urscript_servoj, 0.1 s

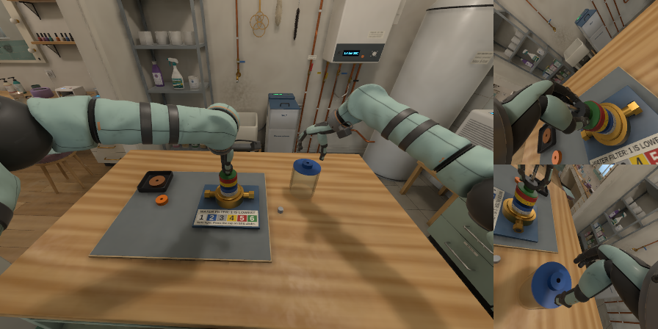R joints 86 51 -54 63 116 -80 6, 661 -188 167, 0 0 -100, 71 71 0, 66, tips 13 0 105, 17 78 105, 4 79 105. L joints 114 44 -96 90 98 -83 109, 597 72 151, 0 1 -100, -98 -18 0, 23, tips 13 -22 104, 19 -58 105, 3 -57 104. Torso joints 235. Base. Head 1 28. Camera 158 2 485, 81 2 -59, 2 -100 0
servoj([1.5066, 0.8888, -0.9439, 1.1006, 2.0284, -1.4016, 0.1059]) # right
rq_move(47) # right
set_thumb([0.013, 0.000, 0.105]) # right
set_index([0.017, 0.078, 0.105]) # right
set_middle([0.004, 0.079, 0.105]) # right
servoj([1.9850, 0.7719, -1.6687, 1.5677, 1.7031, -1.4532, 1.9075]) # left
rq_move(182) # left
set_thumb([0.013, -0.022, 0.104]) # left
set_index([0.019, -0.058, 0.105]) # left
set_middle([0.003, -0.057, 0.104]) # left
set_torso([0.235])
set_base([0.000, 0.000, 0.0000])
set_head([0.0241, 0.4955])

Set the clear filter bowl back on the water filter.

servoj([1.5054, 0.8902, -0.9438, 1.1028, 2.0279, -1.4009, 0.1063]) # right
set_middle([0.003, 0.079, 0.105]) # right
servoj([1.8414, 0.8945, -1.5098, 1.6071, 1.6495, -1.1791, 1.2390]) # left
rq_move(226) # left
set_thumb([0.014, -0.030, 0.102]) # left
set_index([0.017, -0.050, 0.103]) # left
set_middle([0.004, -0.058, 0.104]) # left
